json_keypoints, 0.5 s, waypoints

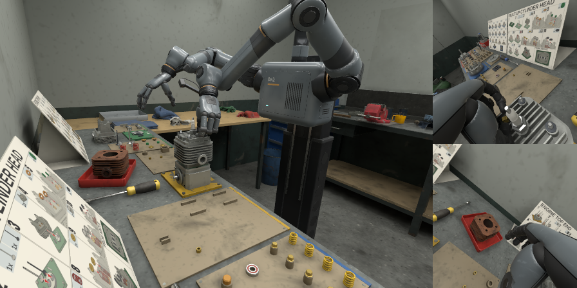R 526 -330 232, -2 0 -100, 99 -10 -2, 96, tips 17 -21 118, 30 113 120, 6 114 121, -19 114 117. L 531 -18 173, 16 -7 -99, -36 -93 0, 7, tips 18 -30 107, 25 -63 109, 6 -44 75, -13 -41 67. Base. Camera 977 584 379, -62 -73 -29, -77 64 4
{"right": {"points": [528.6, -330.4, 351.9, 468.0, -324.2, 233.4, 583.4, -335.9, 230.6], "thumb": [17.1, -20.6, 117.8], "index": [29.8, 113.0, 119.7], "middle": [5.6, 114.5, 120.6], "ring": [-18.7, 114.2, 116.8]}, "left": {"points": [512.2, -10.4, 291.0, 526.4, -30.7, 172.8, 536.1, -5.8, 172.7], "thumb": [17.6, -30.2, 107.1], "index": [25.4, -63.2, 108.7], "middle": [5.6, -43.9, 74.7], "ring": [-13.1, -40.6, 67.0]}, "base": [0.0, 0.0, 0.000]}

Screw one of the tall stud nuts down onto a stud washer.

{"right": {"points": [529.2, -330.3, 351.8, 468.6, -324.1, 233.3, 584.0, -335.8, 230.4], "thumb": [17.0, -20.4, 117.9], "index": [30.0, 112.9, 119.7], "middle": [5.6, 114.7, 120.8], "ring": [-18.4, 114.4, 116.7]}, "left": {"points": [514.2, -9.2, 290.0, 529.0, -27.8, 171.8, 537.5, -5.9, 171.8], "thumb": [16.9, -33.4, 107.3], "index": [24.4, -58.2, 108.8], "middle": [5.6, -43.8, 74.6], "ring": [-13.2, -40.6, 67.1]}}
